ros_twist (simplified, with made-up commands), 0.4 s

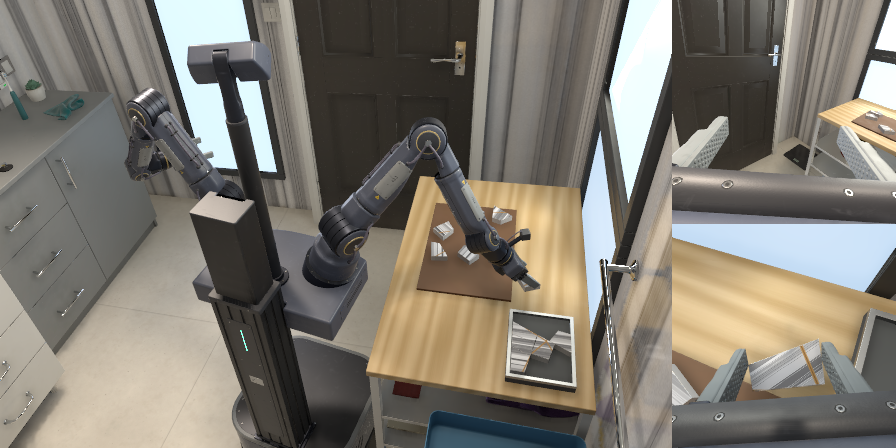R 253 -677 856, 38 -54 -75, -82 -58 0, 74. L 274 413 1075, 83 -56 -7, -56 -83 2, 110. Base. Camera -982 -775 2060, 67 38 -64, 42 -90 -10

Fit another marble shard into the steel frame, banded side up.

right_twist: {linear: {x: -0.171, y: -0.084, z: -0.001}, angular: {x: 0.00, y: 0.00, z: 0.75}}
right_gripper: {position: 0.064}
left_twist: {linear: {x: 0.000, y: 0.000, z: 0.000}, angular: {x: 0.00, y: 0.00, z: 0.00}}
left_gripper: {position: 0.110}
cmd_vel: {linear: {x: 0.000, y: 0.000}, angular: {z: 0.000}}
